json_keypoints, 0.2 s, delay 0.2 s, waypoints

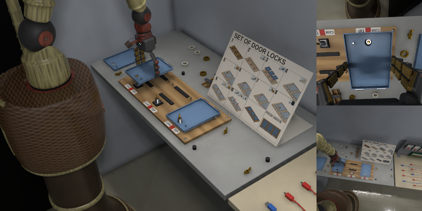R 458 191 889, 0 0 -100, -25 97 0, 129. Base. Camera 86 -1443 1959, 19 77 -61, 95 -31 -10
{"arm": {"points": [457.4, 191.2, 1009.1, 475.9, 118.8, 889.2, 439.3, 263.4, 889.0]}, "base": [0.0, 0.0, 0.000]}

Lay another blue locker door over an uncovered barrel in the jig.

{"arm": {"points": [457.5, 191.9, 987.6, 474.2, 127.7, 867.7, 441.3, 255.5, 867.4]}, "base": [0.0, 0.1, 0.000]}
